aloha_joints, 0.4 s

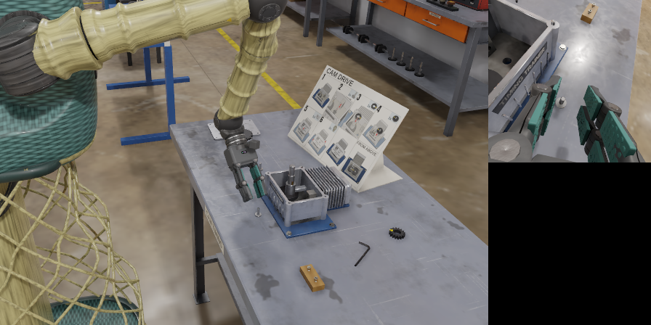R joints 107 5 30 113 -98 -75 -1, 603 -164 935, 18 -68 -71, -97 -26 0, 34. Torso joints 845. Base. Camera 260 -1306 1757, 22 83 -52, 97 -25 3
[1.870, 0.086, 0.528, 1.980, -1.710, -1.313, -0.026, 0.30, 0.845, 0.000, 0.000, 0.000]

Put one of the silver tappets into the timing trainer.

[1.865, 0.089, 0.535, 1.955, -1.686, -1.318, -0.037, 0.30, 0.846, 0.000, 0.000, 0.000]
